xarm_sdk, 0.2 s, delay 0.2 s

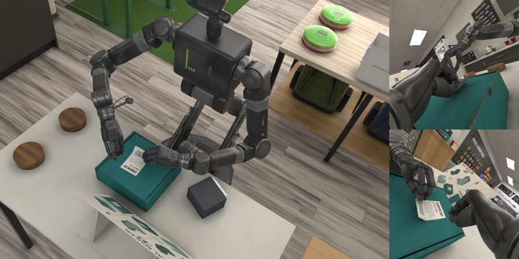R 520 -71 144, 22 34 -91, 51 76 40, 0, tips 14 39 124, 21 48 125, 4 50 124, -12 85 121, -27 86 109. L 448 10 112, 28 -77 -58, -40 45 -80, 0, tips 15 -45 121, 20 -55 127, 4 -54 126, -12 -48 121, -28 -49 109. Base. Camera 1132 542 1378, -56 -28 -78, -55 83 10
right.set_servo_cartesian([519.9, -70.6, 144.5, 156.2, -0.2, 146.1])
right.set_gripper_position(0)
right.move_thumb(13.9, 38.9, 124.1)
right.move_index(21.2, 48.3, 124.9)
right.move_middle(4.3, 49.7, 124.5)
right.move_ring(-12.4, 84.7, 121.3)
right.move_little(-27.0, 85.9, 109.1)
left.set_servo_cartesian([448.4, 9.8, 112.2, -125.8, -10.2, -152.5])
left.set_gripper_position(0)
left.move_thumb(14.6, -45.4, 121.4)
left.move_index(20.4, -54.9, 126.7)
left.move_middle(3.7, -53.8, 126.5)
left.move_ring(-11.6, -48.0, 121.0)
left.move_little(-27.5, -49.4, 108.7)
base.move(0.0, 0.0, 0.0)

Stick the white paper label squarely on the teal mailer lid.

right.set_servo_cartesian([520.2, -70.7, 144.3, 156.2, -0.2, 146.1])
right.move_thumb(14.3, 42.7, 123.0)
right.move_index(21.6, 49.2, 124.9)
right.move_middle(4.3, 49.6, 124.4)
right.move_ring(-12.5, 84.5, 121.3)
right.move_little(-27.1, 86.0, 109.0)
left.set_servo_cartesian([450.6, 10.9, 111.9, -125.4, -10.5, -155.7])
left.move_thumb(13.7, -62.5, 113.4)
left.move_index(19.8, -41.8, 121.8)
left.move_middle(4.1, -47.5, 123.6)
left.move_ring(-11.7, -45.9, 120.3)
base.move(-0.1, -0.1, 0.0)
